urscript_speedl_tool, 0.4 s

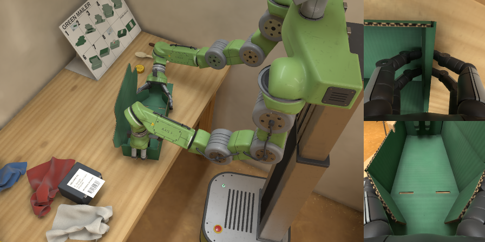R -98 1267 1075, -13 45 -89, -99 0 14, 126, tips 18 -80 142, 18 85 139, -18 80 143, -18 -79 143. L -130 1260 821, 0 100 5, -15 5 -99, 13, tips 18 17 144, 18 -12 142, -18 -10 142, -18 17 143. Base. Camera 2113, 2 79 61, 100 -2 0

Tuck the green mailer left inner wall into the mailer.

speedl(in_tool([0.000, 0.000, 0.000, 0.00, 0.00, 0.00]), a=5) # right
rq_move(0) # right
set_thumb([0.000, -0.008, -0.002]) # right
set_index([0.000, 0.014, -0.006]) # right
set_middle([0.000, 0.018, -0.006]) # right
set_ring([0.000, -0.014, -0.005]) # right
speedl(in_tool([-0.001, 0.012, -0.003, -0.10, 0.00, 0.00]), a=5) # left
rq_move(255) # left
set_thumb([0.000, -0.019, -0.005]) # left
set_index([0.000, 0.022, -0.007]) # left
set_middle([0.000, 0.019, -0.005]) # left
set_ring([0.000, -0.021, -0.006]) # left
set_base([0.000, 0.000, 0.000])
